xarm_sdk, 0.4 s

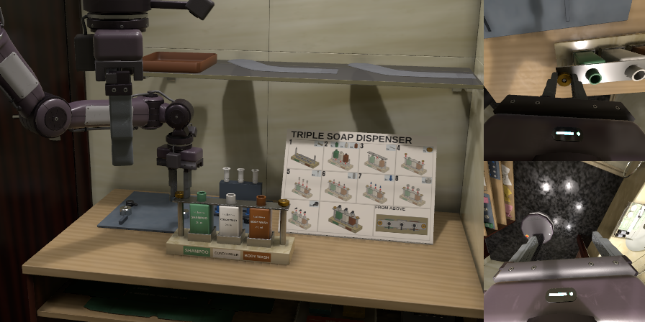R 390 -469 537, 0 0 -100, 0 -100 0, 110. L 513 473 153, 0 0 -100, 86 -52 0, 27. Base. Camera 403 -1206 721, 15 95 -28, 99 -16 1
right.set_servo_cartesian([389.6, -469.4, 536.9, -179.9, 0.2, 0.1])
right.set_gripper_position(850)
left.set_servo_cartesian([513.4, 472.7, 153.4, -179.9, 0.4, 58.8])
left.set_gripper_position(206)
base.move(0.0, 0.0, 0.0)

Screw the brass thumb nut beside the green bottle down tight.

right.set_servo_cartesian([390.0, -469.0, 536.8, -179.9, 0.2, 0.1])
left.set_servo_cartesian([514.1, 472.0, 153.5, -180.0, 0.4, 49.4])
left.set_gripper_position(283)
base.move(-0.1, 0.0, 0.0)
